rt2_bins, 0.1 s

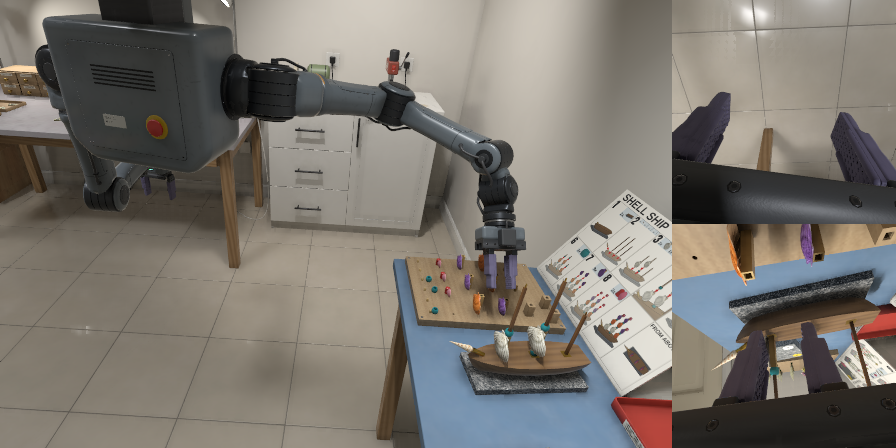R 15 -781 886, -62 -17 -76, 27 -96 0, 33. L 415 369 710, 0 0 -100, 0 100 0, 94. Base. Camera -758 -571 1430, 84 18 -51, 25 -97 6

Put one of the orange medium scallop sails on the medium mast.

0 146 126 125 128 128 126 166 128 128 128 128 128 128 0 128 128 128
